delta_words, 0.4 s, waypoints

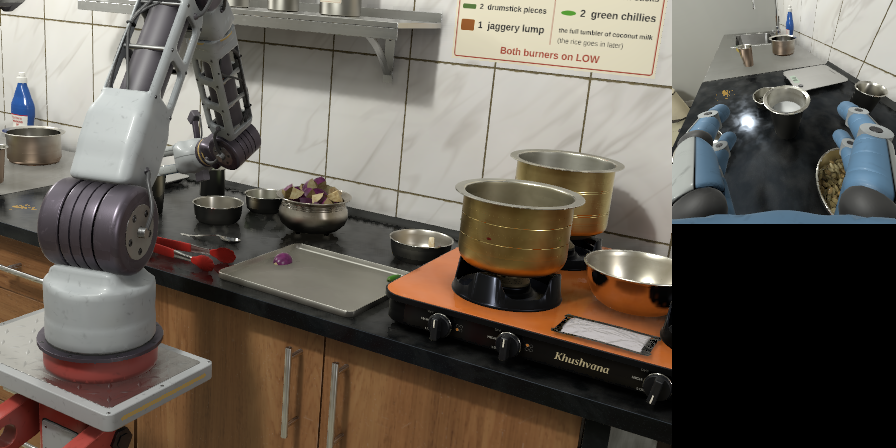R -331 377 1746, -63 34 70, 75 0 67, 122, tips 18 -69 147, 18 69 147, -18 69 147, -18 -69 147. Camera 509, 2 27 96, 100 -6 0

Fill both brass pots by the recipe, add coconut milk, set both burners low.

R left 12 down 23 away 16 tipaway 0 close 9t500502499i500495499m500494499r500505499
